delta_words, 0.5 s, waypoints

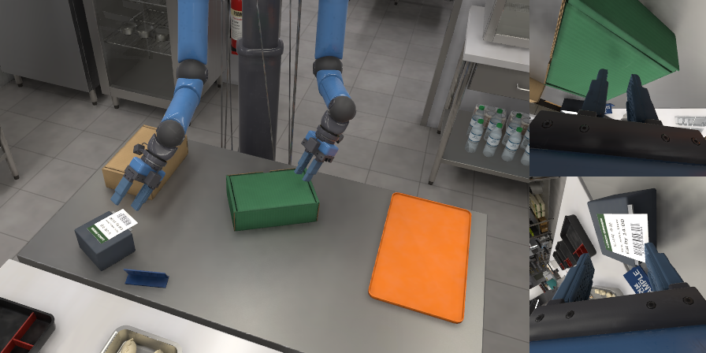R -349 978 1003, -53 68 -50, 49 73 47, 68. L 145 985 1146, -44 85 -28, 59 3 -81, 28. Base. Camera 1111, 2 66 75, 100 -3 0

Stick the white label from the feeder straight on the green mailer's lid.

R left 6 down 37 near 3 tipaway 0 L right 0 B500500500
